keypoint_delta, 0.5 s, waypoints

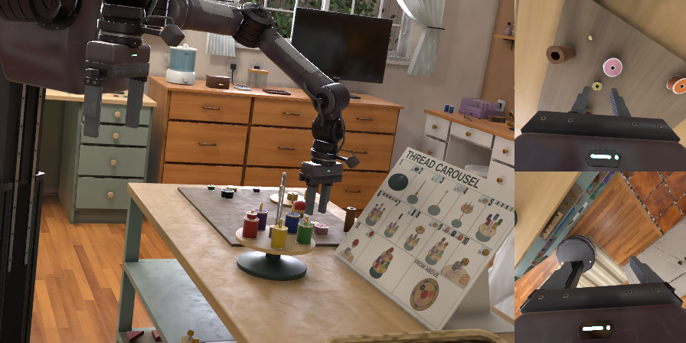R -192 203 1108, -1 100 0, -33 0 -94, 110. L 212 486 1823, -1 100 0, -74 0 -68, 38. Base. Camera 542, 3 22 98, 99 -13 0

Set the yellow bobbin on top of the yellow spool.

R499500499500501501500501501 L503502506500500499500500499 B500500500
